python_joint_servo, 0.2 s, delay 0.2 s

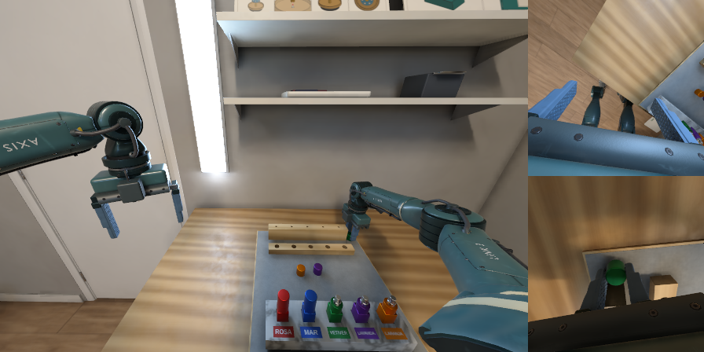R joints 73 60 -86 42 -88 77 -91, 488 -598 33, 0 0 -100, -95 30 0, 27. L joints 110 19 -91 79 -72 99 -119, 492 62 305, 0 0 -100, 0 -100 0, 110. Torso joints 433. Base. Camera 114 -38 546, 84 -37 -40, -41 -91 0
right.servo_j([1.275, 1.041, -1.493, 0.731, -1.538, 1.341, -1.586])
right.gripper.move(0.027)
left.servo_j([1.922, 0.331, -1.593, 1.375, -1.261, 1.724, -2.078])
left.gripper.move(0.110)
torso.move(0.433)
base.move(0.000, 0.000, 0.000)

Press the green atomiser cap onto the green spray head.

right.servo_j([1.289, 1.052, -1.492, 0.748, -1.544, 1.355, -1.578])
right.gripper.move(0.000)
left.servo_j([1.922, 0.332, -1.593, 1.376, -1.261, 1.724, -2.078])
